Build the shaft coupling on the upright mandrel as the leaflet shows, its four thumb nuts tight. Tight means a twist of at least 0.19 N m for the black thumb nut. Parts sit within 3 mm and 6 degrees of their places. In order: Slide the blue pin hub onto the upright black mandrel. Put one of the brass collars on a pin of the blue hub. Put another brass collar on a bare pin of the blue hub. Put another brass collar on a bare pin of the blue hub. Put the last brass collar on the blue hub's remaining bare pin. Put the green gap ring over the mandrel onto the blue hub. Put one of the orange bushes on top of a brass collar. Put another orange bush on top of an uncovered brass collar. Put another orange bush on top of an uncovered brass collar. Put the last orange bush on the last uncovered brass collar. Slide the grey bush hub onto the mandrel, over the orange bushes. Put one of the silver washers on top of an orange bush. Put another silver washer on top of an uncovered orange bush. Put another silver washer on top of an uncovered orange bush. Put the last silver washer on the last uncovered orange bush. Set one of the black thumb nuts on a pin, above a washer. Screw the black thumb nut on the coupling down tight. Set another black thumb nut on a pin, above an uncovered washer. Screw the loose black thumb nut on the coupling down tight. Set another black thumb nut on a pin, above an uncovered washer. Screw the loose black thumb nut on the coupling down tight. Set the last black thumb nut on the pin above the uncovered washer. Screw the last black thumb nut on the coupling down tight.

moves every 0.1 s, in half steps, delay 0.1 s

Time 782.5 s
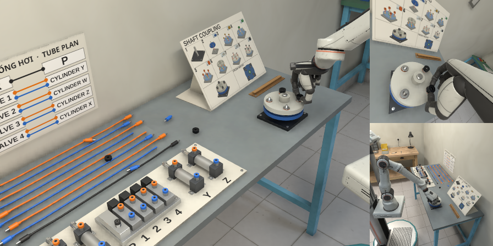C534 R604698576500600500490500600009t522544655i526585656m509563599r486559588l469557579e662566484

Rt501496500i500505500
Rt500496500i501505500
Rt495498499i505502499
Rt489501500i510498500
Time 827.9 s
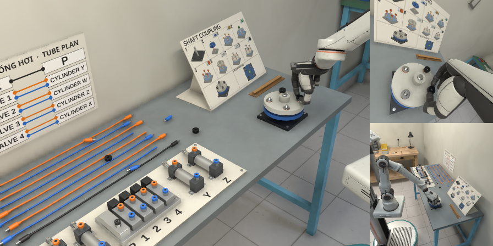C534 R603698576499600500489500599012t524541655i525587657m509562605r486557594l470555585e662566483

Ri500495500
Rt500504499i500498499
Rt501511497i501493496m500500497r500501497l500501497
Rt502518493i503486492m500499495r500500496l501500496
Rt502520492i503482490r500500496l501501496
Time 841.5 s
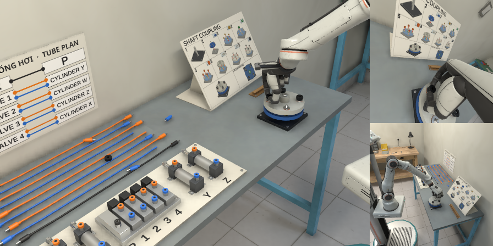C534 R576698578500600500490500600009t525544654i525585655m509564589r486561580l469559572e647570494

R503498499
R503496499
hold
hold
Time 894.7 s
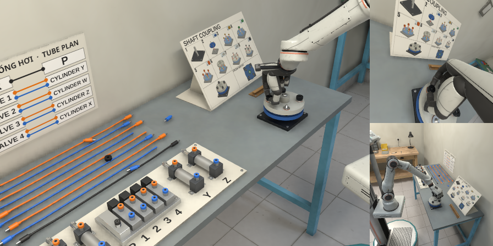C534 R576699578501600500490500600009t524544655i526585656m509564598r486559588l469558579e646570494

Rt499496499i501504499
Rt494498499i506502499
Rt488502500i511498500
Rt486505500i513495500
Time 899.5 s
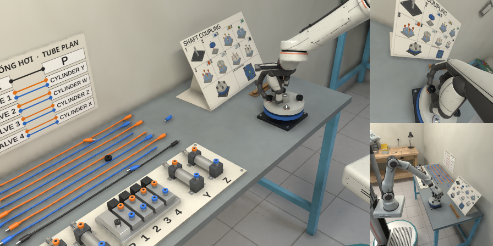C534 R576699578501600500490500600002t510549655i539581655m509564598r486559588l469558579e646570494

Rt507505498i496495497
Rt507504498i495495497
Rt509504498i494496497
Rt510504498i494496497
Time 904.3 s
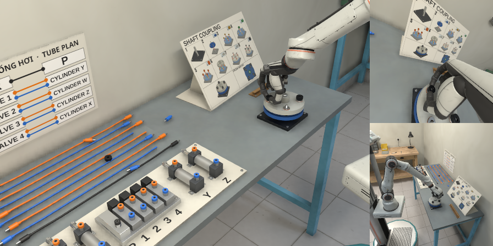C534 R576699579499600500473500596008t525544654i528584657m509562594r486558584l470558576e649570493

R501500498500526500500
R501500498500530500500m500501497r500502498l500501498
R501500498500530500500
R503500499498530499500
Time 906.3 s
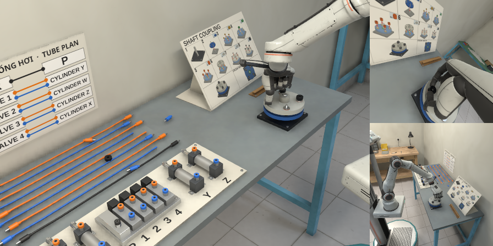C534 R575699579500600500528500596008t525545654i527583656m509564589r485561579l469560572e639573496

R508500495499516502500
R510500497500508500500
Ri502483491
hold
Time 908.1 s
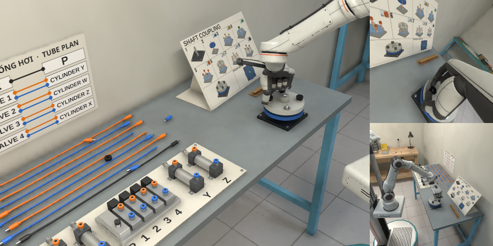C534 R575699578500600501536500593017t528539654i525591656m509563593r487559582l468558575e637574497

Rt495497500i499503500m500500509r499499505l502498507
Rt499503500i500499501m500499508r499500504l501501504
Rm500499507r500501505l501500502
Rr500500506l500500502
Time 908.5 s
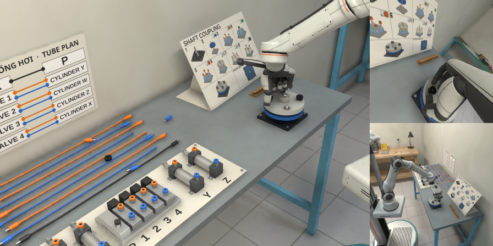C534 R575699579500600501536500593019t524538655i524595657m509562603r486557589l469558581e637574497

Rr500500503
Rr500500502l500499502
R503492499t500498500i500502500r500500501
R504476500m500500501l501499501
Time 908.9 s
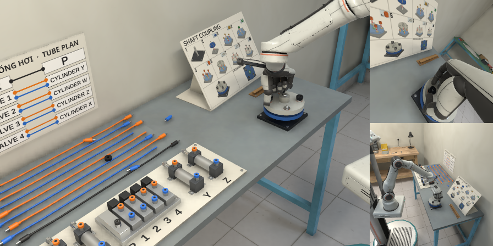C534 R575698578500600501536500593018t525539655i524594657m509562605r486557593l469557583e637574497

R499460497499496502500l501499501
R478448492499484502500l501499501
R456450481500474500500
R439472475500468500500
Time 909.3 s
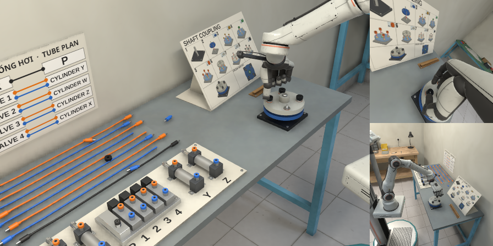C534 R570688577499600500525500597021t524537655i524596657m509562606r486557594l470555584e641572494

R429496472500466500500
R429504472500466500500
R430504470499464502500
R431504472499464504500
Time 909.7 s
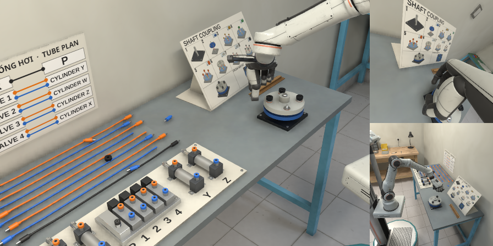C534 R556689571501600500503500600021t524537655i524596657m509562606r486557594l470555584e639573493

R429504472499466502500
R428506469499468502500
R429504472499472504500
R446502478499482504500
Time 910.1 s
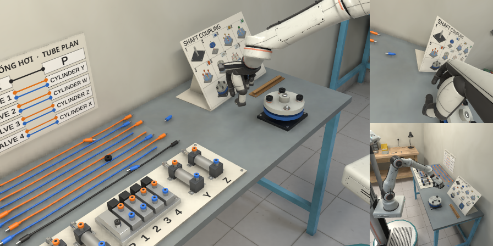C534 R538690564500600500475500597021t524537655i524596657m509562606r486557594l470555584e632575494

R467500486501490503500
R486500493
hold
hold
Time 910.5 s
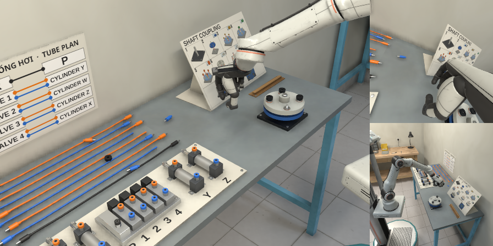C534 R533690562500600500471500596021t524537655i524596657m509562606r486557594l470555584e630576494

hold
hold
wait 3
B500502500
B502510500
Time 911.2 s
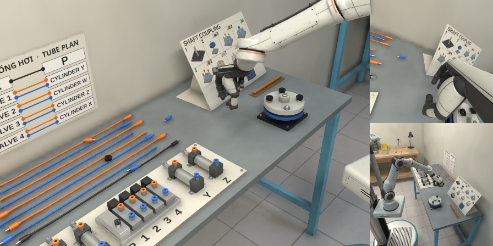C534 R533690562499600500471500596021t524537655i524596657m509562606r486557594l470555584e630576494

R503498499 B506524500
B509539500
B511549500
B512555501
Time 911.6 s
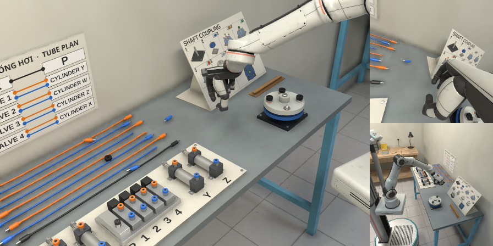C534 R518690558499600500471500596021t524537655i524596657m509562606r486557594l470555584e615576489

B512555501
B511551500
B509542500
B507531500
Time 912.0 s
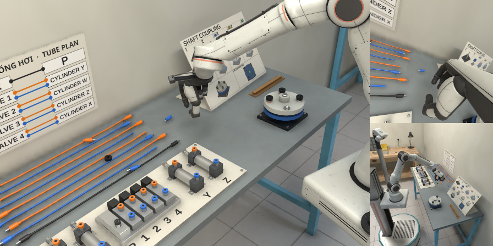C534 R497691551500600500471500596021t524537655i524596657m509562606r486557594l470555584e597576484

B504517500
hold
hold
hold
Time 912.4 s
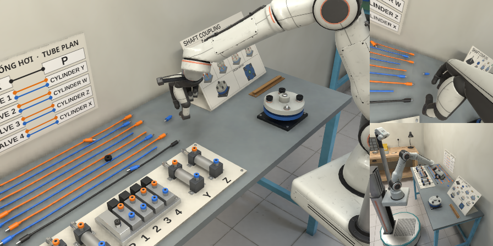C534 R492690550500600500471500596021t524537655i524596657m509562606r486557594l470555584e589576481

hold
hold
hold
hold
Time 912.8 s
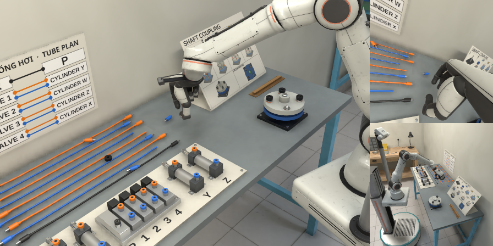C534 R491690550500600500471500596021t524537655i524596657m509562606r486557594l470555584e589576481

R497480497500496500500
R486464493500490500500
R459472483500478500500
R434496471500470500500
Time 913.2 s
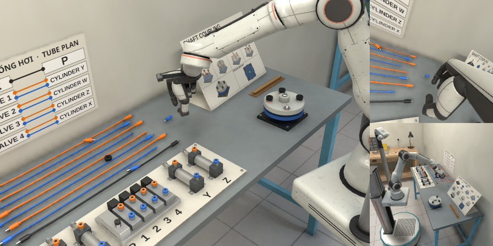C534 R489686549499600500465500594021t524537655i524596657m509562606r486557594l470555584e590576480

R423518467500466500500
R426526468499464502500
R432528470499464502500
R433528473501464503500
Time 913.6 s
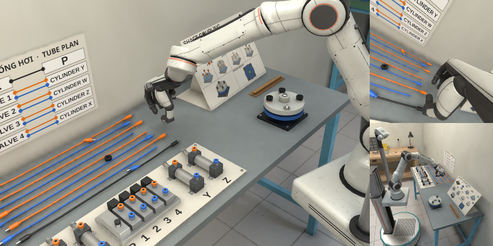C534 R470691541501600500439501579021t524537655i524596657m509562606r486557594l470555584e580581482

R433528473500464504500
R434528471499464504500
R434526471499464504500
R429528472499462504500
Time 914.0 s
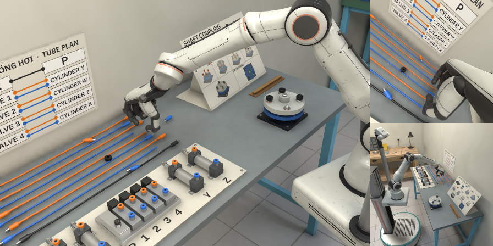C534 R455698535501600500420501560021t524537655i524596657m509562606r486557594l470555584e571589485

R428530471499464504500
R428530469499464504500
R426532468500466504500
R426532470500470504500
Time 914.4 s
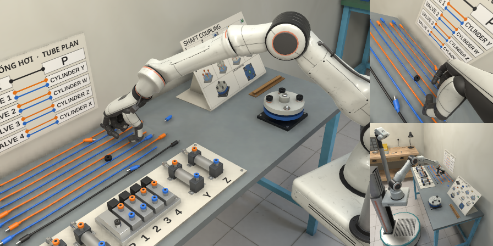C534 R440704529501600500408501538021t524537655i524596657m509562606r486557594l470555584e563597487

R441526476499480504500
R461516484499490504500
R482504491499496504500
hold
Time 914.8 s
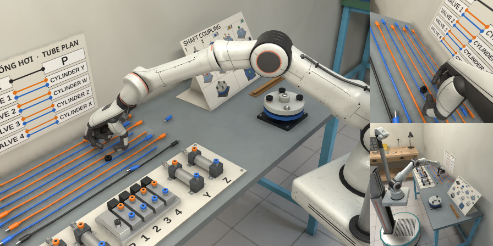C534 R428709525501600500403501525021t524537655i524596657m509562606r486557594l470555584e554610489

R503498499
hold
hold
R499510491
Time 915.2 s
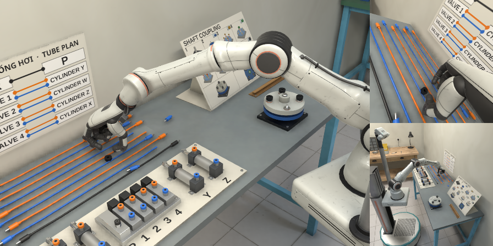C534 R428709525500600500403500525021t524537655i524596657m509562606r486557594l470555584e554610489

R497526486
R499536487
R500536494
R501528496
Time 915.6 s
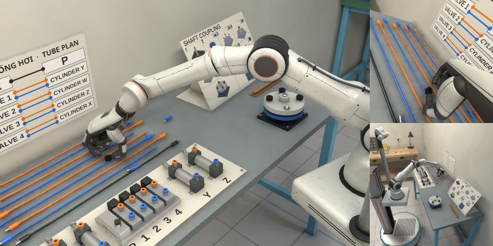C534 R427715522500600500403500525021t524537655i524596657m509562606r486557594l470555584e552612488

R503518499
hold
hold
Rt500503499i500498500
Rt500509500i501492501
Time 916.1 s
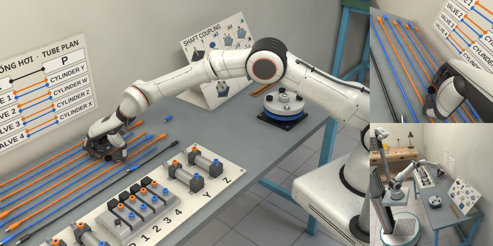C534 R427719522499600500403500525020t524537655i524596656m509562606r486557594l470555584e551614488

Rt500512500i501489501
Rt500510500i501489501
Rt500499500i499500500
Rt500497498i500498498m500500499r500500499
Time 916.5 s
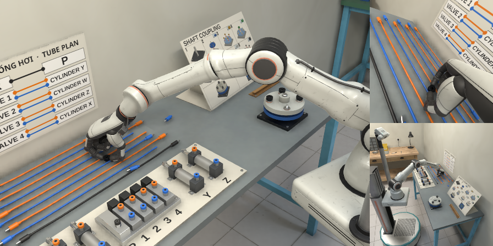C534 R427718522499600500403499526008t524545656i525588658m509562606r486557594l470555584e551614488

Rt500500497i501495497m500500495r500500496l501501497
Rt500504497i501493497l501501496
Ri501495498m500500495r500500496
R503500499t501508498i501493498m500500495r500500496l501501496
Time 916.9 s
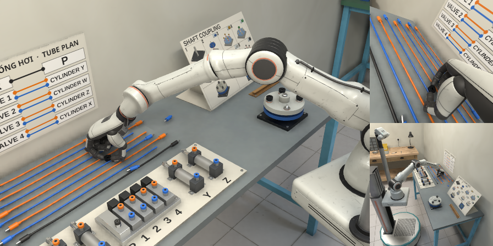C534 R427719522500600500403500526010t524543654i525586655m509562600r486557590l470556581e551614488

Ri501494499r500500496
Rm500500496r500501496l500501497
Rm500500496r500501496l500501497
Rm500500496r500501496l500501497
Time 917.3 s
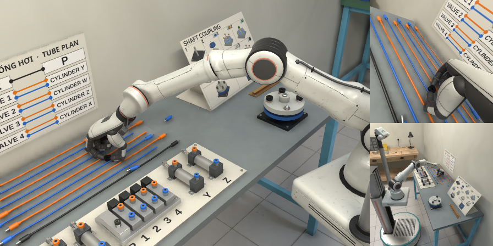C534 R427719522500600500403500526009t524544654i525585656m509562595r486558585l470558576e551614488

R503490499m500500496r500501496l500501497
R504478500m500501496l500501497
R510456502r499502498
R522438504502498501500
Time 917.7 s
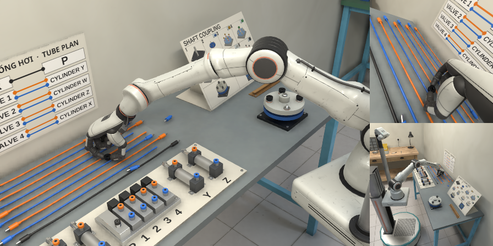C534 R427716522500600500403500526009t524544654i525586657m509563590r486558581l469559573e552614488

R547430511
R574434519500498500500t501506498i501493497m500501499r500502499
R591448525498496499500
R601464527
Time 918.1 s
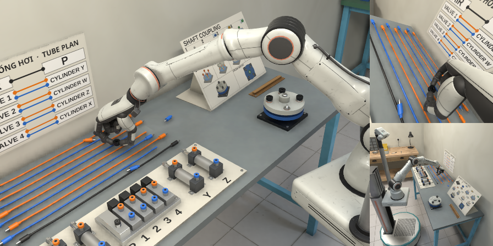C534 R442701526499600501403498524010t525544654i525586657m509564589r486561580l469559572e565596488

R605478528499496497500
R607484529
R607486529499496497500
R607486529499496497500
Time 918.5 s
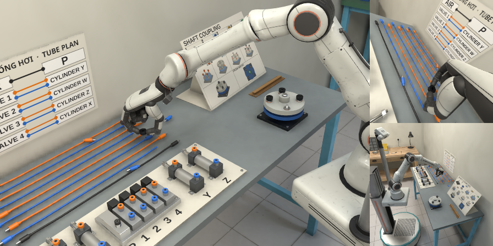C534 R462698531498600501402498522010t525544654i525586657m509564589r486561580l469559572e576586488

R607486527499496497500
R609486528499496497500
R608486530500496496500
R608488530500496496500
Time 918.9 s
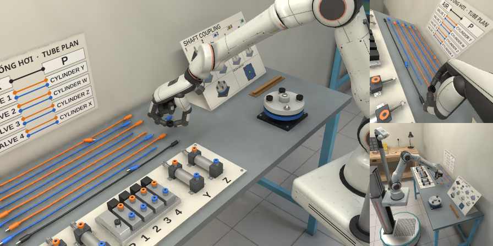C534 R488695538499600501402498519010t525544654i525586657m509564589r486561580l469559572e594575486

R607488527499496497500
R607486527499496497500
R608486530499496497500
R608488530499496497500
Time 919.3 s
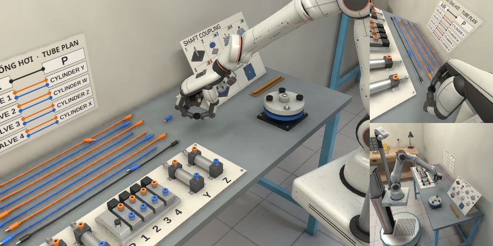C534 R508692543498600501401498517010t525544654i525586657m509564589r486561580l469559572e604571484

R607488529499496497500
R607486529500496496500
R607486529500496496500
R607488529499496497500
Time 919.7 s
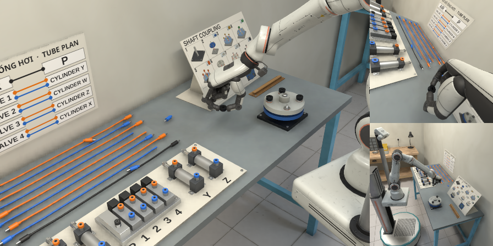C534 R531689549498600501401498514010t525544654i525586657m509564589r486561580l469559572e614568480

R608488530499496497500
R608488530500496496500
R608488530500496496500
R608488530
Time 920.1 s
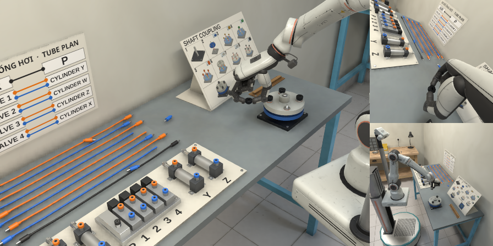C534 R557686556498600501401498511010t525544654i525586657m509564589r486561580l469559572e622567476

R608492530497496497500
R606498531
R598516528500498496500
R587530524500498496500
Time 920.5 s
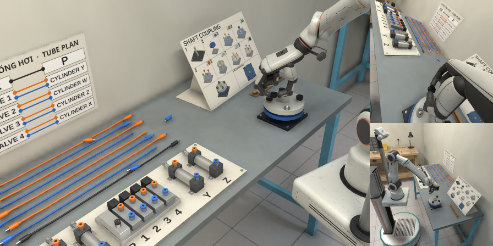C534 R580687562498600501400498509010t525544654i525586657m509564589r486561580l469559572e625567478

R556540516
R529538509
R510524502
hold
